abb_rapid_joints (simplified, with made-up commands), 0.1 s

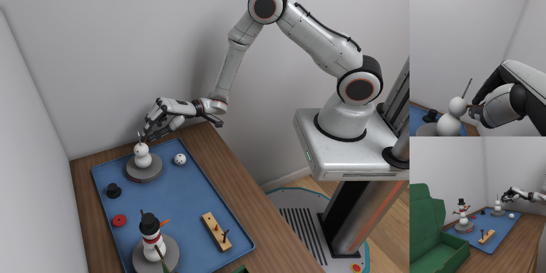R joints 22 52 114 -17 -100 50, 719 -13 136, 71 44 -55, 56 14 82, 0, tips 21 54 176, 23 80 178, 9 64 89, -14 61 79, -31 59 72. Torso joints 583. Base. Camera 544 743 814, -2 -74 -67, -100 2 1
MoveAbsJ [21.6,52.2,113.5,-16.7,-100.3,49.9], v10, fine, tool0;
g_MoveTo 0.0;
Set_thumb [21.3,54.3,176.5];
Set_index [22.8,79.7,178.4];
Set_middle [9.3,63.7,89.5];
Set_ring [-14.3,60.9,79.3];
Set_little [-31.1,59.2,72.3];
Set_torso [583.2];
Set_base [0.0,0.0,0.0];

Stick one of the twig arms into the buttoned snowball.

g_MoveTo 0.2;
Set_thumb [21.3,52.3,176.5];
Set_index [22.9,81.2,178.1];
Set_middle [9.2,63.2,89.4];
Set_ring [-14.8,60.8,79.3];
Set_little [-30.2,58.9,73.2];
Set_base [-0.1,0.1,0.0];
